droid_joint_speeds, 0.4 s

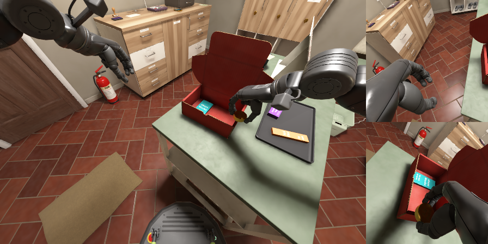R joints 107 66 -82 124 87 -66 22, 457 -199 119, -1 -1 -100, 79 61 -1, 39, tips 15 18 124, 23 72 125, 6 73 125, -10 43 56, -22 42 51. L joints 136 54 -106 105 91 -64 60, 548 193 219, 1 -26 -97, -100 -1 -1, 31, tips 15 -23 125, 24 -70 125, 6 -70 126, -10 -41 66, -21 -39 59. Torso joints 170. Base. Head 0 41. Camera 167 0 443, 62 0 -78, 1 -100 0

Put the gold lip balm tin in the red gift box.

[-0.08, -0.73, -0.03, -0.69, 0.17, 0.11, -0.53, 0.75, -0.002, 0.009, -0.001, 0.001, -0.002, 0.000, 0.000, 0.000, 0.000, 0.000, 0.000, 0.000, 0.000, 0.000, 0.000, 0.00, 0.00, 0.00, 0.00, 0.00, 0.00, 0.00, 0.67, 0.000, 0.000, 0.000, 0.000, 0.000, 0.000, 0.000, 0.000, 0.000, 0.000, 0.000, 0.000, 0.000, 0.000, 0.000, 0.001, 0.000, 0.000, 0.000, 0.00, 0.00]
